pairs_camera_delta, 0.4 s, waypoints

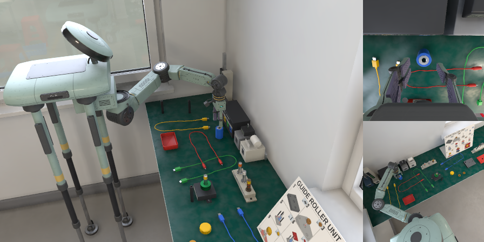R 213 -1 1869, 6 83 56, 19 54 -82, 62. Base. Camera 1175, -6 -83 -56

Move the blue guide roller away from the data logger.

position x=+4 y=+40 z=+27 rotation rx=-0.1 ry=+0.0 rz=+0.1
